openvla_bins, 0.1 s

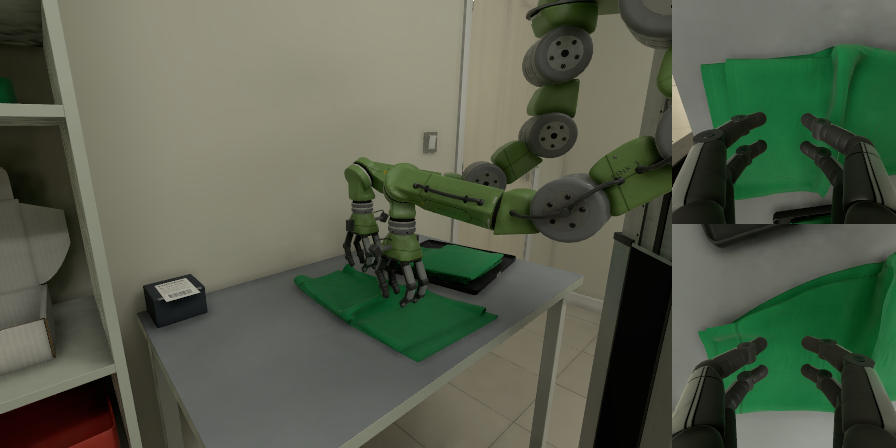R 77 112 1013, 3 97 24, 57 18 -80, 37, tips 19 -26 146, 18 28 147, -18 28 146, -18 -28 147. L 146 162 811, 2 97 24, -57 -19 80, 38, tips 18 26 146, 18 -28 146, -18 -28 147, -18 28 146. Base. Camera 1232, -2 -97 -24

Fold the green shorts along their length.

117 128 133 128 128 128 58 128 129 128 128 127 128 128 127 128 128 129 128 138 129 127 128 128 128 58 128 127 128 128 129 128 128 129 128 128 127 128 128 128 128
